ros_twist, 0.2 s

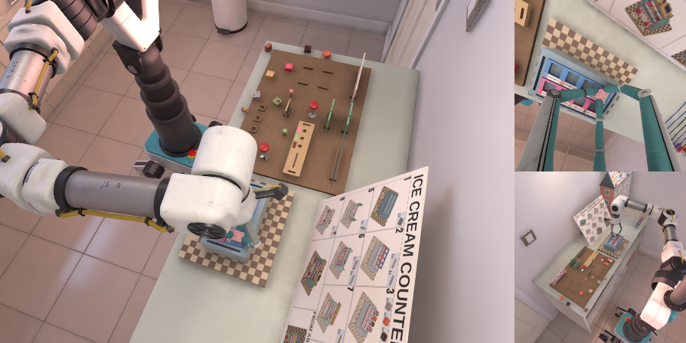R 554 -448 953, -1 -3 -100, 5 -100 3, 17, tips 0 -11 198, 14 7 199, -16 7 199. Base. Camera 695 -618 1615, -22 43 -88, 92 39 -4

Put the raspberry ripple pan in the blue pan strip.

twist: {linear: {x: 0.000, y: 0.000, z: 0.000}, angular: {x: 0.00, y: 0.00, z: 0.00}}
gripper: {position: 0.002}
thumb: {thumb_x: 0.000, thumb_y: -0.010, thumb_z: 0.003}
index: {index_x: 0.037, index_y: 0.005, index_z: 0.014}
middle: {middle_x: -0.037, middle_y: 0.009, middle_z: 0.015}
cmd_vel: {linear: {x: 0.000, y: 0.000}, angular: {z: 0.00}}
